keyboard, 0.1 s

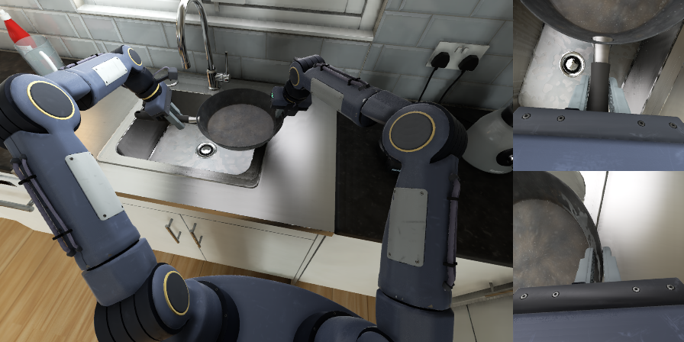R 81 546 620, -19 91 38, 98 17 9, 12. L -243 548 586, 39 92 6, 11 2 -99, 26. Camera 630, 0 81 58, 100 0 0

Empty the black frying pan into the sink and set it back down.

R> d20 f1 s12 e1 x12 L> d20 r1 s8 e1 x25
